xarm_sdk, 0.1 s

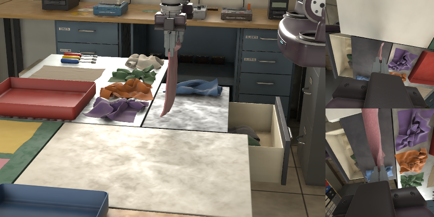R 492 -103 1060, -2 0 -100, 100 -2 -2, 6. L 502 105 1061, 1 0 -100, 100 -2 1, 4. Base. Camera 334 1695 1456, 11 -93 -34, -99 -12 2
right.set_servo_cartesian([491.9, -103.0, 1060.3, -179.1, 0.1, 88.7])
right.set_gripper_position(55)
left.set_servo_cartesian([501.6, 104.5, 1060.7, 179.7, 0.1, 88.6])
left.set_gripper_position(38)
base.move(0.0, 0.0, 0.0)

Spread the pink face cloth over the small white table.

right.set_servo_cartesian([497.6, -104.1, 1060.2, -179.8, 0.0, 90.1])
right.set_gripper_position(63)
left.set_servo_cartesian([500.3, 104.6, 1060.3, 179.6, 0.2, 90.4])
left.set_gripper_position(0)
base.move(0.0, -0.2, 0.0)
